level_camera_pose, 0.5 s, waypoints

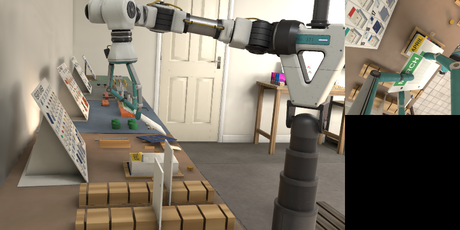R -128 211 1075, 8 100 2, 98 -8 19, 88, tips 0 23 184, 57 30 201, -56 30 201. Base. Camera 1222, 1 19 98, 100 -6 0
R468553519508600502598492519088t500500500i500500500m500500500 B500500500

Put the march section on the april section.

R475582536552585510583447516074i490498500m510498501
